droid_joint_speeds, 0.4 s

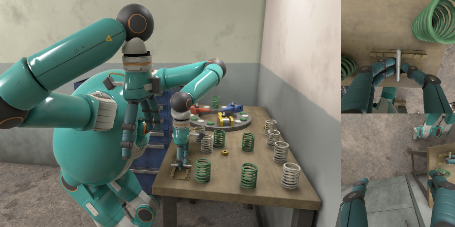R joints 109 120 -44 113 124 -115 -58, 328 -418 1069, 0 0 -100, 0 100 0, 126, tips 0 -75 146, 12 74 147, -12 74 147. L joints 134 25 -88 109 -79 75 27, 331 -103 829, 0 0 -100, 12 -99 0, 13, tips 0 16 145, 12 -14 146, -12 -15 146. Torso joints 352. Base. Camera 544 -878 1287, -29 90 -31, 95 30 -2

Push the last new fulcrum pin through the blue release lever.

[0.00, 0.00, 0.00, 0.00, 0.00, 0.00, 0.00, 0.00, 0.000, 0.000, 0.000, 0.000, 0.000, 0.000, 0.000, 0.000, 0.000, 0.00, 0.00, 0.00, 0.00, 0.00, 0.00, 0.00, 0.94, 0.000, -0.019, -0.003, 0.000, 0.009, 0.002, 0.000, 0.014, 0.000, 0.000, 0.000, 0.000, 0.000]
